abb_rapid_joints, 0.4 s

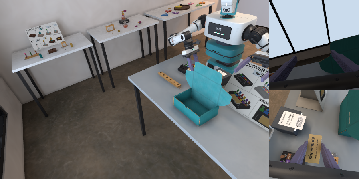R joints 70 12 -57 96 -101 94 -18, 432 69 124, -1 43 -90, 100 6 1, 49. L joints -7 51 49 131 -120 66 4, 481 472 308, 97 3 -23, 0 -99 -12, 128. Torso joints 342. Base. Camera 1302 870 875, -31 -72 -61, -86 49 -14
T_ROB_R: MoveAbsJ [69.8,12.4,-57.5,96.3,-101.1,94.3,-17.7], vmax, fine, tool0;
T_ROB_R: g_MoveTo 48.9;
T_ROB_L: MoveAbsJ [-6.9,51.5,48.7,130.5,-120.1,66.5,3.6], vmax, fine, tool0;
T_ROB_L: g_MoveTo 128.0;
Set_torso [342.1];
Set_base [0.0,0.0,0.0];

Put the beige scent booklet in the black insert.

T_ROB_R: MoveAbsJ [64.6,27.3,-52.9,112.7,-96.2,96.2,-14.9], vmax, fine, tool0;
T_ROB_R: g_MoveTo 39.0;
T_ROB_L: MoveAbsJ [-6.9,51.5,48.7,130.6,-120.2,66.5,3.8], vmax, fine, tool0;
